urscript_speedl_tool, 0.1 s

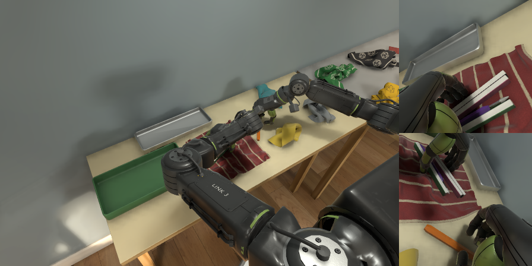R 235 704 693, 0 100 -1, -98 1 17, 15, tips 17 26 106, 17 68 108, 7 44 74, -10 40 66, -22 40 59. L 72 717 595, 0 100 -1, 78 0 -62, 68, tips 15 -5 125, 21 -88 125, 4 -89 125, -12 -89 122, -27 -91 109. Base. Camera 1515, -2 74 68, 100 2 0

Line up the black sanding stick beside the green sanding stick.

speedl(in_tool([0.000, 0.000, 0.000, 0.00, 0.00, 0.00]), a=5) # right
rq_move(215) # right
set_thumb([0.000, 0.000, 0.000]) # right
set_index([0.000, 0.000, 0.000]) # right
set_middle([0.000, 0.000, 0.000]) # right
set_ring([0.000, 0.000, 0.000]) # right
set_little([0.000, 0.000, 0.000]) # right
speedl(in_tool([0.005, 0.003, 0.004, 0.00, 0.00, 0.00]), a=5) # left
rq_move(98) # left
set_thumb([0.000, 0.000, 0.000]) # left
set_index([0.000, 0.000, 0.000]) # left
set_middle([0.000, 0.000, 0.000]) # left
set_ring([0.000, 0.000, 0.000]) # left
set_little([0.000, 0.000, 0.000]) # left
set_base([0.000, 0.000, 0.00])
